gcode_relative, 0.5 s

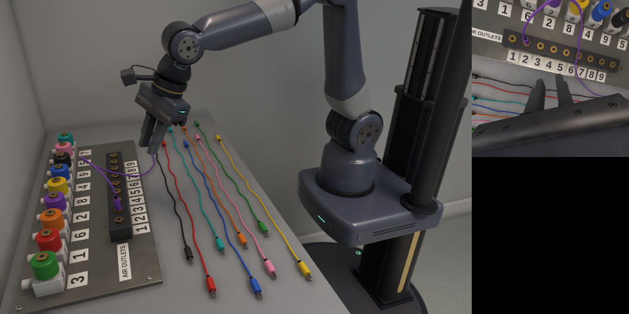R 583 26 144, 38 -3 -92, 47 -85 22, 21. Base. Camera 625 751 498, -27 -84 -48, -95 31 0

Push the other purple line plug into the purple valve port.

G91 G1 X-8.6 Y-96.0 Z0.2 A-18.3 B19.6 C14.0 S20.8
